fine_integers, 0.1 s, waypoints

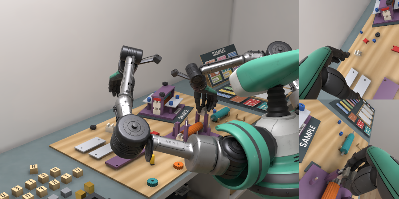R 537 -97 941, 2 -5 -100, 28 -96 5, 18, tips 16 31 123, 21 64 125, 5 63 125, -12 60 122, -27 61 109. L 578 260 1050, -1 0 -100, -97 26 1, 96, tips 15 12 123, 21 -106 124, 4 -106 125, -13 -107 122, -28 -104 102. Base. Camera -527 974 1566, 75 -56 -37, -59 -81 2
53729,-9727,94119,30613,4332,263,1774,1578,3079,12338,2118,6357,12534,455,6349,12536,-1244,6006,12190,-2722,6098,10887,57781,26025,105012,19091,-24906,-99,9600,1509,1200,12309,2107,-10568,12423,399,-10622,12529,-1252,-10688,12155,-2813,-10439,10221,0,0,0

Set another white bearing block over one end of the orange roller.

53729,-9727,92119,30616,4328,262,399,1663,4848,11727,2057,5244,12198,395,5859,12331,-1292,5971,12196,-2730,6159,10889,57705,25966,104958,19194,-24854,-118,9600,1509,1200,12309,2107,-10568,12423,399,-10622,12529,-1252,-10688,12155,-2813,-10439,10221,-8,42,-5
